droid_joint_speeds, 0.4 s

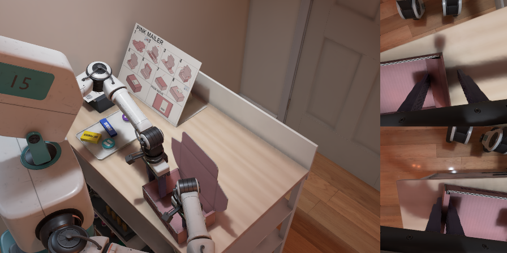R joints 79 41 -95 109 -103 81 -114, 413 -158 20, 1 -1 -100, -8 100 -1, 9. L joints 89 24 -106 105 -95 74 -95, 405 65 30, 0 -2 -100, -7 100 -2, 67. Torso joints 356. Base. Camera 63 -796 1274, 34 61 -71, 87 -49 0

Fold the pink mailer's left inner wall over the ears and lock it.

[0.00, 0.00, 0.00, 0.00, 0.00, 0.00, 0.00, 0.95, -0.01, -0.03, -0.01, -0.03, 0.01, 0.02, 0.00, 0.82, 0.000, 0.000, 0.000, 0.000]
